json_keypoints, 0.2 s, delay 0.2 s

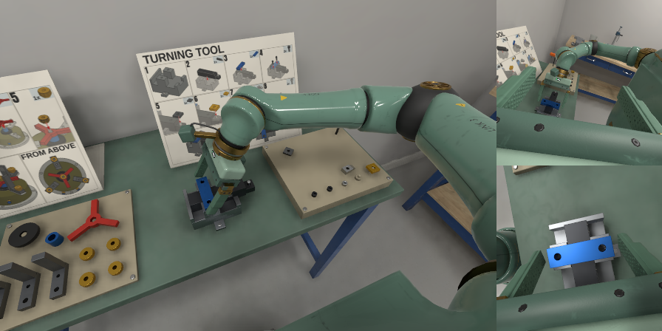R 437 -46 54, -2 49 -87, 100 1 -1, 98. L 394 228 355, 5 -100 -7, -99 -5 12, 110. Base. Head -21 50. Camera 128 -28 489, 60 -23 -76, -36 -93 0
{"right": {"points": [439.0, -104.8, 158.8, 378.3, -46.3, 55.0, 496.1, -45.3, 53.5]}, "left": {"points": [388.1, 347.1, 362.8, 329.2, 224.0, 362.3, 458.1, 231.0, 346.8]}, "base": [0.0, 0.0, 0.000], "head": [-0.372, 0.870]}

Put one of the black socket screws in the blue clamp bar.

{"right": {"points": [432.2, -124.8, 187.0, 370.2, -73.7, 80.1, 487.9, -68.6, 79.2]}, "left": {"points": [388.1, 347.2, 362.8, 329.2, 224.1, 362.3, 458.1, 231.2, 346.9]}, "base": [-0.1, 0.0, 0.001]}
